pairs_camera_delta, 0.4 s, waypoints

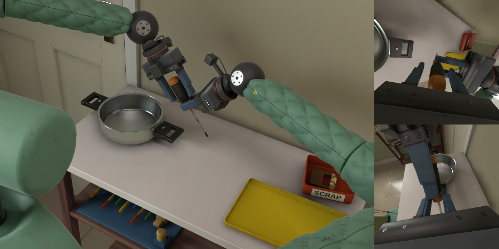R 3 -59 1353, -70 25 66, 47 -53 70, 25. L -16 -84 1345, 50 82 28, 73 -22 -65, 60. Base. Camera 972, 4 -78 -62

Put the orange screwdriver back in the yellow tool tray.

R: position x=-1 y=+1 z=+0 rotation rx=-0.2 ry=+0.2 rz=-0.1 grip=-25 | L: position x=-2 y=-4 z=-1 rotation rx=+0.1 ry=+0.0 rz=+0.1 | base forward=+0 left=+0 turn_left=+0.0
